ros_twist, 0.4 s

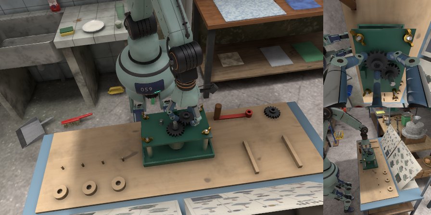R 420 119 150, 1 1 -100, 86 -50 0, 51, tips 0 -34 146, 29 16 146, -29 17 146. Base. Camera 954 20 795, -68 2 -74, 11 99 -8

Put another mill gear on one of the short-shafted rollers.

twist: {linear: {x: 0.000, y: 0.000, z: -0.023}, angular: {x: 0.00, y: 0.00, z: 0.00}}
gripper: {position: 0.036}
thumb: {thumb_x: 0.000, thumb_y: 0.000, thumb_z: 0.000}
index: {index_x: 0.000, index_y: 0.000, index_z: 0.000}
middle: {middle_x: 0.000, middle_y: 0.000, middle_z: 0.000}
cmd_vel: {linear: {x: 0.000, y: 0.000}, angular: {z: 0.000}}
